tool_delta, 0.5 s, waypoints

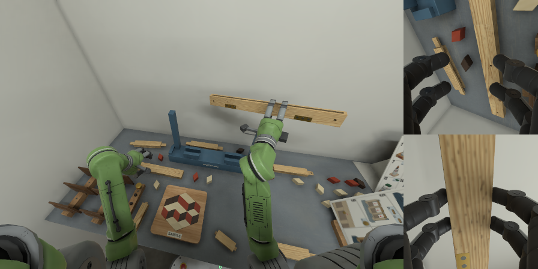R 273 296 419, 49 -14 86, -20 -98 -5, 39, tips 18 -28 146, 18 26 146, -18 27 146, -18 -28 146. L -271 547 364, 1 83 56, -42 51 -75, 46, tips 18 31 146, 18 -31 147, -18 -31 147, -18 31 146. Base. Head 0 45. Camera 711, 0 71 71, 100 0 0

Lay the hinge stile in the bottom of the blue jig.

R578392435472505515486t500528489i500463483m500462483r500539482 L500500500500500500501t500499500i500500499m500500499r500500500 B500500500
